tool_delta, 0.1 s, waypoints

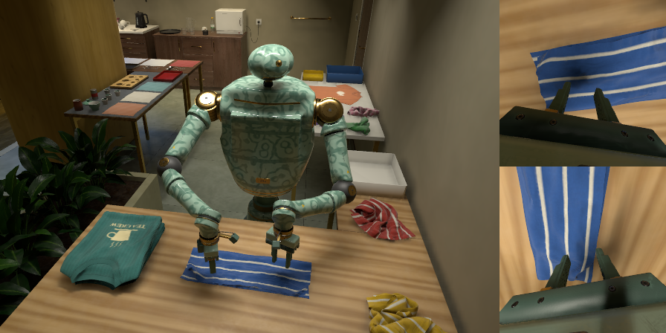R -135 927 874, 1 100 4, 15 4 -99, 48. L 112 929 885, -1 99 -11, -83 5 55, 44. Base. Camera 1801, 0 51 86, 100 0 0

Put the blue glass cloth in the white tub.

R508503501501500490500 L498509500500501497500 B500500500
